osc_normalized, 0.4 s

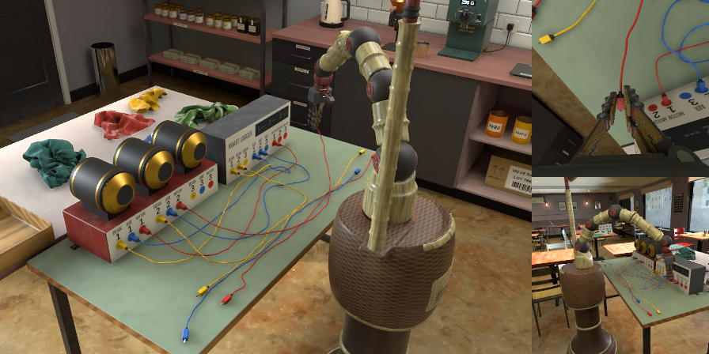R 623 -463 155, 16 -6 -99, 35 94 0, 13. Base. Camera -507 1333 1135, 53 -68 -51, -78 -62 1

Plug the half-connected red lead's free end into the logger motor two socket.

[0.372, 0.260, -0.297, 0.002, -0.001, 0.444, 1.00, 0.000, 0.000, 0.000]
